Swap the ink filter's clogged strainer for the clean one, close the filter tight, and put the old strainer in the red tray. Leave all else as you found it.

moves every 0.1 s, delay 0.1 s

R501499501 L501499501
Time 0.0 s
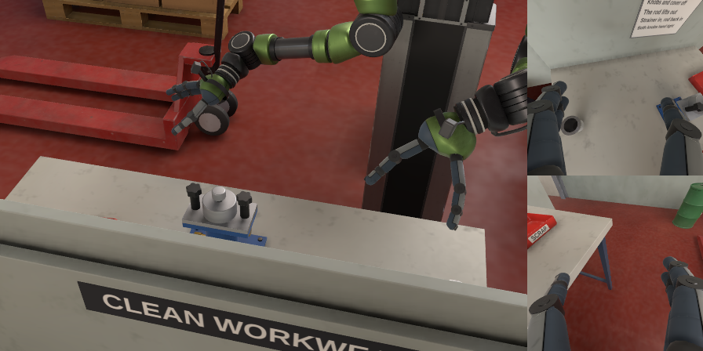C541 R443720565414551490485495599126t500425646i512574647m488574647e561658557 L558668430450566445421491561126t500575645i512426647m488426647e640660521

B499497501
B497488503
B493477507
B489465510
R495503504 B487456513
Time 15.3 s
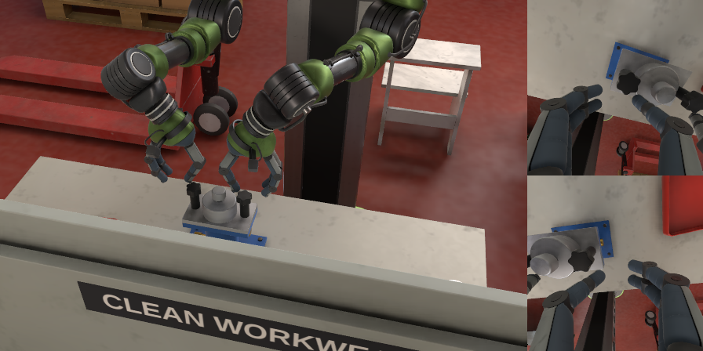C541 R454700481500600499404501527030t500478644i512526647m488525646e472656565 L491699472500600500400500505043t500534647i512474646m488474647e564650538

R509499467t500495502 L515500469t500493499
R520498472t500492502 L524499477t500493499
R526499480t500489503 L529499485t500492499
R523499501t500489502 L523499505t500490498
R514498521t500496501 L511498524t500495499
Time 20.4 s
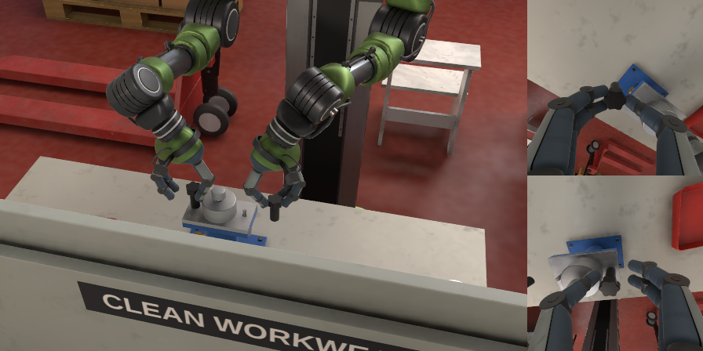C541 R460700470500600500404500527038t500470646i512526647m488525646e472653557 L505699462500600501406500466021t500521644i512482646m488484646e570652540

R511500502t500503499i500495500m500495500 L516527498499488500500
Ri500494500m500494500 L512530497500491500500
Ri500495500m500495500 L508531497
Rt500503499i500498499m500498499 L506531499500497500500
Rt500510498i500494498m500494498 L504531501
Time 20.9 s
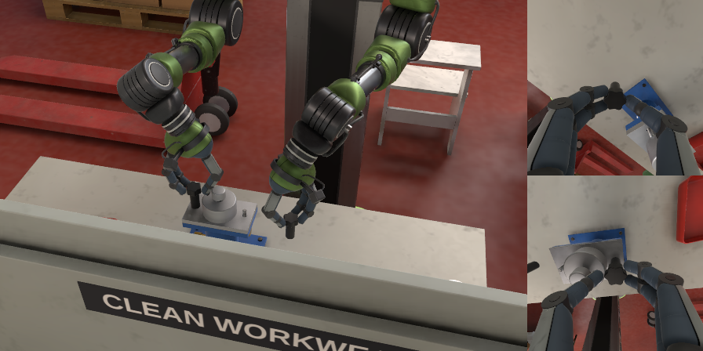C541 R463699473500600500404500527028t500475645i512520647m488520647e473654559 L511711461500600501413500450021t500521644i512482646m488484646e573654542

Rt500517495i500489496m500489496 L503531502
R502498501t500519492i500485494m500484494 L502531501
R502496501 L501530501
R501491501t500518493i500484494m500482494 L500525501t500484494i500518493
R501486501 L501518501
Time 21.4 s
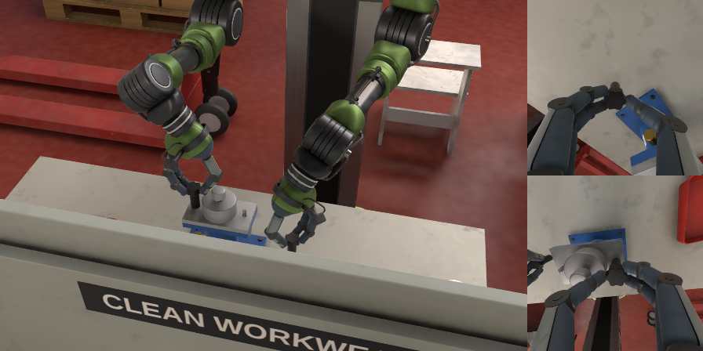C541 R464700473500600500404500527021t500480644i512518646m488520646e473654559 L512726460500600501414500449021t500521644i512482646m488484646e573653541

R501480501 L501510502
R502476501m500482493 Lt500487496i500513495m500512495
R502480502 L502499503t500496499i500504499m500504499
Rt500490505i500508503m500505502 Lt500501500i500499500m500499500
Rt500487506i500512505m500512505 Lt500501500i500498500m500498500
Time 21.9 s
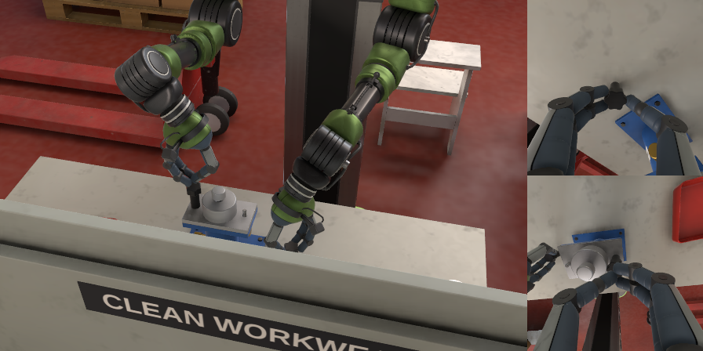C541 R464693473500600499404500527000t500495638i512505641m488505642e473654559 L512731461500600500414500449022t500522644i512482646m488484646e572653541

Rt500488506 L500499499t500502500i500497500m500497500
Lt500503500i500496500m500496500
Lt500503500m500496500
Li500495500m500493500
Rt500498500i500502500m500502500 Li500496500
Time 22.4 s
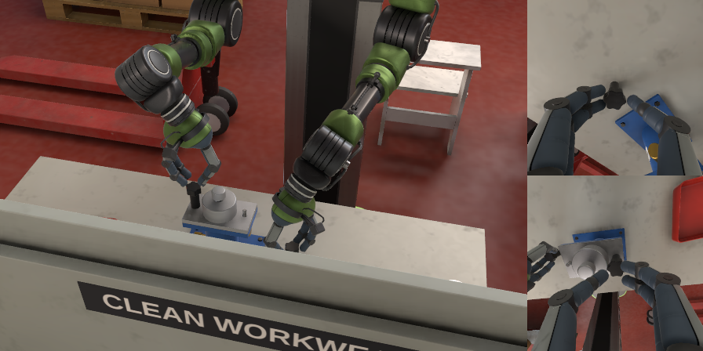C541 R464693472500600500404500527017t500482646i512516646m488516646e473654558 L512731460500600500414500449031t500526645i512478646m488479646e572653540

Rt500493500i500508500m500508500
R501498501t500493500 Lt500501500i500498500m500498500
Lt500501501
hold
R501501501
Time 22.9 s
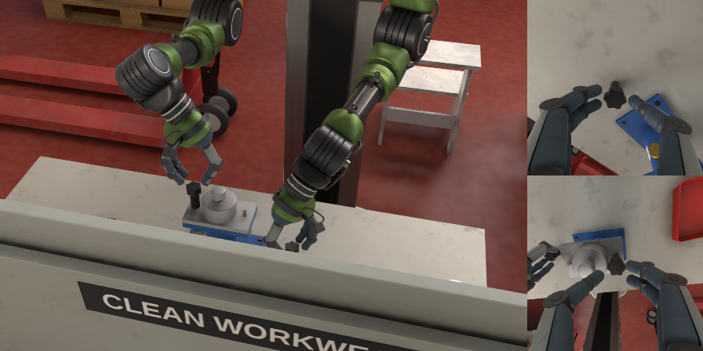C541 R464693473500600500404500527031t500475646i512523646m488524646e473654558 L512730460500600500414500449037t500528645i512474646m488474646e572653540

R501504501
R501510502
R500515502
R500515502
R500512502t500498500i500502500m500502500
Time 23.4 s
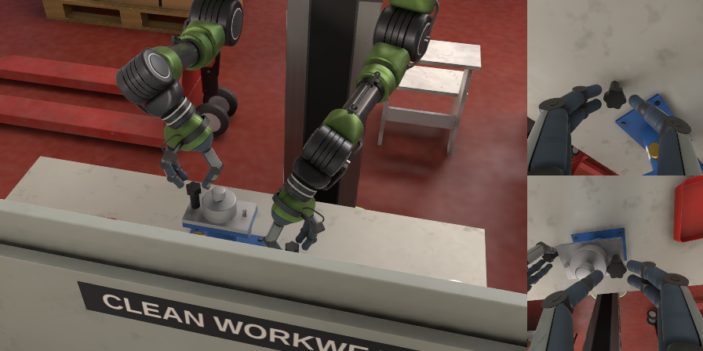C541 R464696473500600500404500527033t500475646i512524646m488524646e473654559 L512730460500600500414500449038t500528646i512473646m488474646e572653540

R496507503
R489502505m500501500
R486500512
R487499520
R484500525t500505499
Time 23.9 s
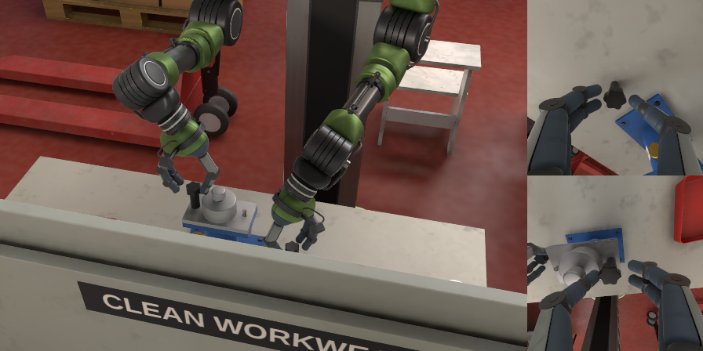C541 R461699474500600500404500527040t500468646i512526646m488526647e473654560 L512730460500600500414500449038t500528646i512473646m488474646e572653540

R479499525t500505499
R480499509t500505499
R486499488t500502500
R496499472t500499500
R504499468t500499500
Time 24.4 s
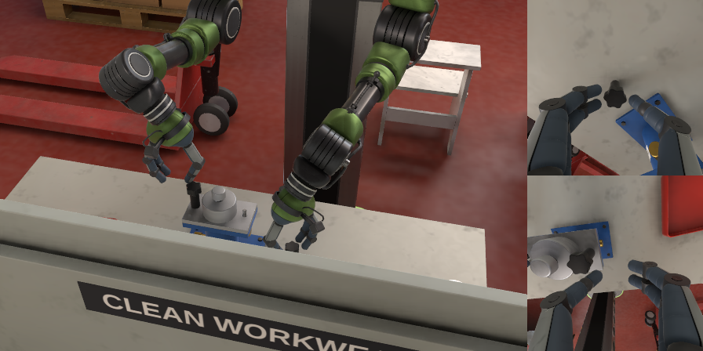C541 R453699480500600500404501527035t500474645i512526646m488526647e471655563 L512730461500600500414500449038t500528646i512473646m488474646e572653540

R514499471500500501500
R523499473t500493502
R523500492t500494501
R517499514t500500501i500499500m500499500
R513499522t500503500i500498500m500498500
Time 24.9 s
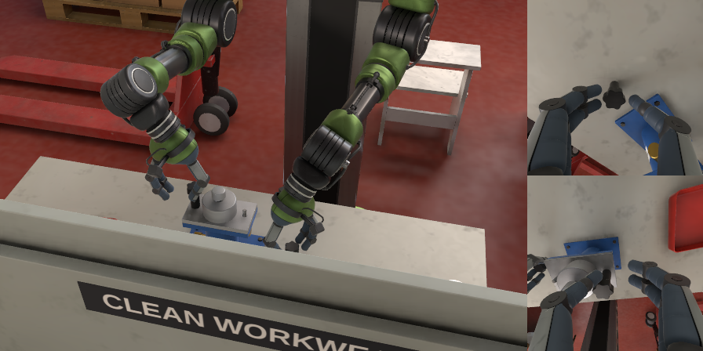C541 R458699468500600500404500527036t500473645i512526646m488526647e470652554 L512731460500600500414500449038t500528646i512473646m488474646e572653540

R515498515t500501500i500499500m500499500
R513499505i500495500m500495500
R508501500
Ri500496500m500495500
Ri500496500m500495500
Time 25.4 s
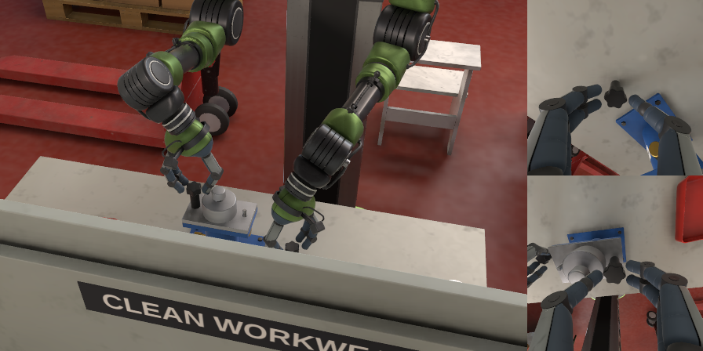C541 R463699473500600500404500527031t500474646i512522646m488522647e473654560 L512730461500600500414500449038t500528646i512473646m488474646e572653540

Rt500502500i500499500m500499500
Rt500510497i500494498m500494498
R502498502t500517494i500488496m500489496
R501497501t500521492i500485495m500484494
R501493501t500517493
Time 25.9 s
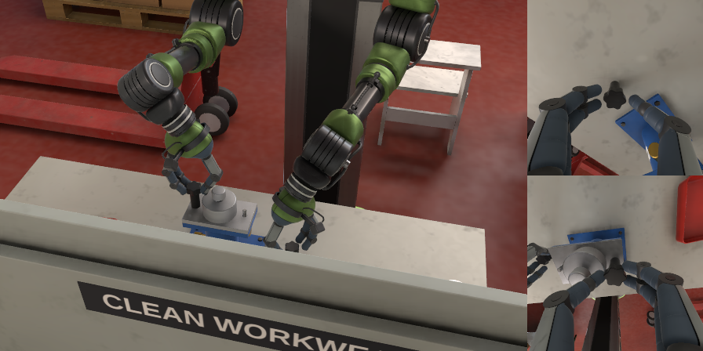C541 R463700473500600500404500527022t500479644i512518646m488518646e473654560 L512730460500600500414500449038t500528646i512473646m488474646e572653540

R501489501t500511497i500490497m500488496
R501485501
R501482501
R501485501m500489496
hold
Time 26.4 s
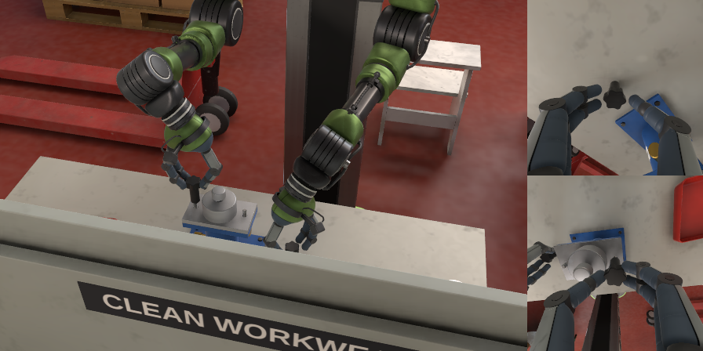C541 R463695473500600500404500527021t500479644i512517646m488518646e473654559 L512730460500600500414500449038t500528646i512473646m488474646e572653540

hold
hold
R497500501500503500500 L501494501
R493501503500507500500 L501486501
R487503505500513500500 L501473501
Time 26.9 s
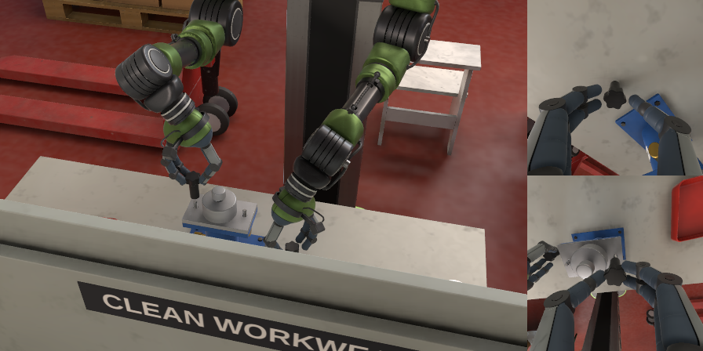C541 R463693473500600500404500528021t500479644i512517646m488518646e473654559 L512730460500600500414500449038t500528646i512473646m488474646e572653540

R482504506500517500500 L500463501499501500500
R478505507500520500500 L498456503497504501500
R476505506499522500500 L496454504495508501500
R476507507499522500500 L494459507493512502500
R476510507500522500500 L492466508491516502500t500504500i500495500m500495500
